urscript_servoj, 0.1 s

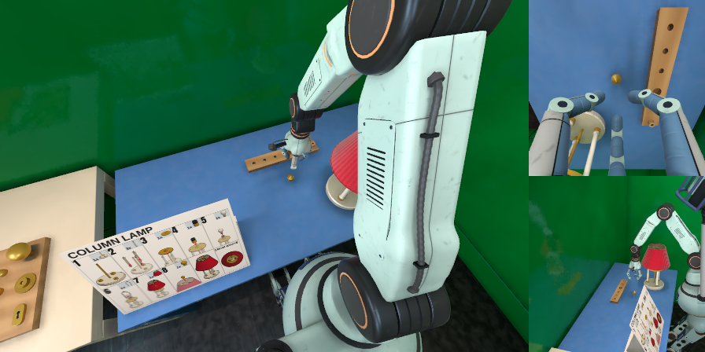R joints 6 26 119 2 28 20, 405 -48 156, 0 0 -100, 88 -47 0, 39, tips 0 -28 147, 23 13 147, -23 14 147. Torso joints 280. Base. Head -18 61. Camera 35 189 793, 46 -15 -87, -31 -95 0
servoj([0.1117, 0.4559, 2.0725, 0.0330, 0.4851, 0.3541])
rq_move(185)
set_thumb([0.000, -0.028, 0.147])
set_index([0.023, 0.013, 0.147])
set_middle([-0.023, 0.014, 0.147])
set_torso([0.280])
set_base([0.000, 0.000, 0.0000])
set_head([-0.3192, 1.0594])

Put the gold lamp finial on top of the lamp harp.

servoj([0.1132, 0.5878, 2.0693, 0.0506, 0.3480, 0.3426])
rq_move(184)
set_thumb([0.000, -0.027, 0.146])
set_index([0.024, 0.014, 0.147])
set_middle([-0.024, 0.014, 0.147])
set_head([-0.3165, 1.0594])
